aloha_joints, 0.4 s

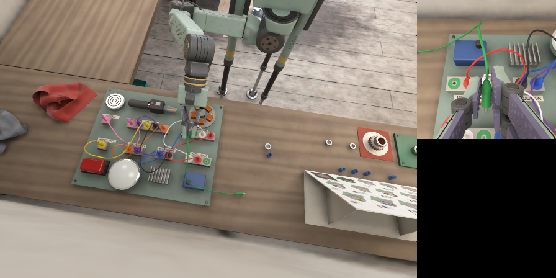R joints 97 90 -61 120 -95 75 26, 687 -259 164, 70 -3 -72, -3 -100 1, 11. Torso joints 566. Base. Camera 932 -192 772, -35 -1 -94, -12 99 4
[1.700, 1.571, -1.069, 2.090, -1.653, 1.309, 0.447, 0.09, 0.566, 0.000, 0.000, 0.000]

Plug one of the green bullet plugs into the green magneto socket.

[1.766, 1.443, -1.220, 2.200, -1.801, 1.237, 0.462, 0.07, 0.566, 0.000, 0.000, 0.000]
